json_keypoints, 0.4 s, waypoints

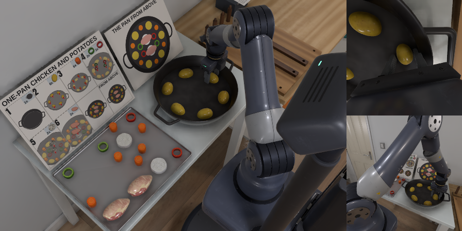R 466 -280 879, 0 1 -100, -3 -100 -1, 49. Base. Camera -67 578 2072, 36 -43 -83, -75 -66 1
{"arm": {"points": [465.9, -280.5, 999.0, 467.0, -245.4, 879.3, 465.1, -314.0, 878.8]}, "base": [0.0, 0.0, 0.000]}

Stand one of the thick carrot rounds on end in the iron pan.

{"arm": {"points": [466.5, -270.4, 1041.1, 468.1, -236.1, 921.1, 466.3, -304.7, 921.1]}, "base": [0.1, 0.1, 0.000]}
